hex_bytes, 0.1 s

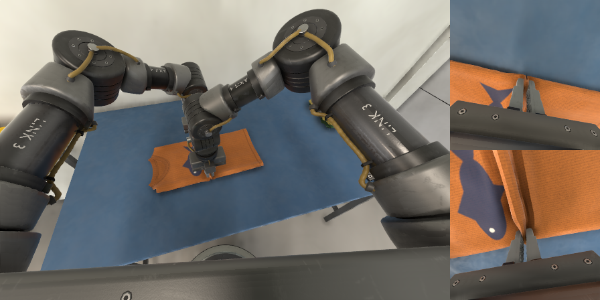R -56 543 305, 0 100 1, 96 0 28, 7. L -107 545 474, 0 100 0, 96 0 28, 8. Base. Head -3 53. Camera 1364, 0 80 61, 100 0 0

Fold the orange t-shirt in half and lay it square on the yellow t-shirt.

8007FF7BB800800800F0C7FE7FA7B8800800800F10800800800800800
